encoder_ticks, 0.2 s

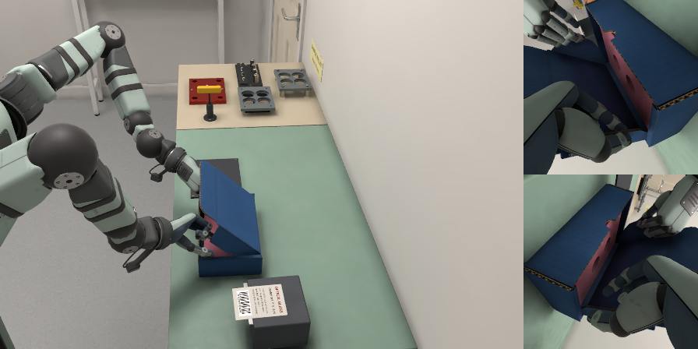R joints 122 -9 29 116 -3 55 -90, 505 52 88, 82 -9 -57, 14 99 5, 13, tips 13 21 104, 13 56 105, 5 36 62, -9 34 55. L joints 115 63 21 127 -28 31 -163, 510 238 90, 81 25 -52, -34 94 -7, 0, tips 12 -24 104, 16 -34 102, 6 -38 53, -8 -36 47. Torso joints 799. Base. Camera 603 -710 878, 1 79 -61, 100 2 3
3438,1942,2380,3366,2014,2669,1020,13,13,21,104,13,56,105,5,36,62,-9,34,55,3360,2770,2285,3495,1724,2397,195,0,12,-24,104,16,-34,102,6,-38,53,-8,-36,47,799,0,0,2048

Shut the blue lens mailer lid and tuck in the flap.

3474,1996,2351,3423,1954,2600,995,12,13,21,104,13,56,105,5,36,62,-9,34,55,3357,2765,2287,3493,1724,2398,198,0,16,-43,97,19,-20,93,6,-38,53,-8,-36,47,799,0,0,2048
